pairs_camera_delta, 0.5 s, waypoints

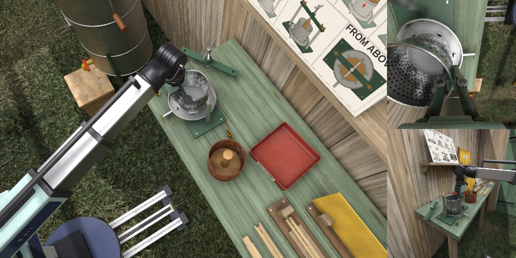R -61 -122 992, 1 36 93, -85 50 -18, 4. Base. Camera 1003, -2 -36 -93

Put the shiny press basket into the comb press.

position x=+1 y=+6 z=+17 rotation rx=+0.2 ry=+0.9 rz=-0.4 grip=-4 | base forward=+0 left=+0 turn_left=+0.0
